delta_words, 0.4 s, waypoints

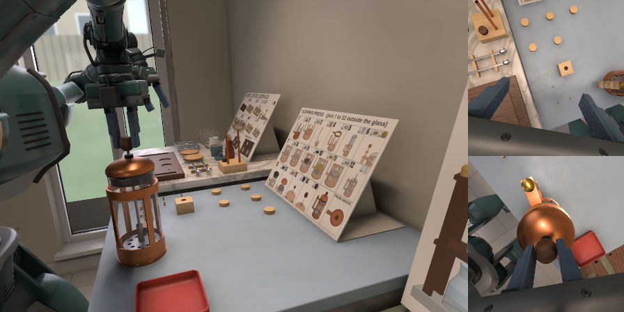R -230 108 610, 1 100 1, 100 -1 -9, 29. L -238 58 935, 40 91 -9, -22 0 -97, 98. Base. Camera 367, -1 24 97, 100 6 0

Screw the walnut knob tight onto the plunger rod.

R left 2 down 4 cw 54 tipleft 1 close 19 L up 1 B500500500
